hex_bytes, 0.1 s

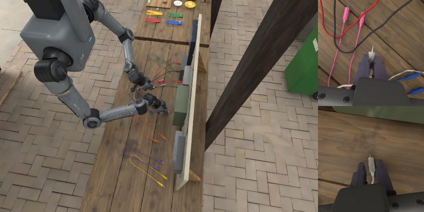R 44 1196 612, 49 87 9, 19 0 -98, 22. L -58 1155 777, 46 87 20, 39 0 -92, 11. Base. Camera 1242, 0 88 48, 100 0 0

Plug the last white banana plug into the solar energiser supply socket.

7D87FE8657FD7F880AC50800800800800800800FF1800800800
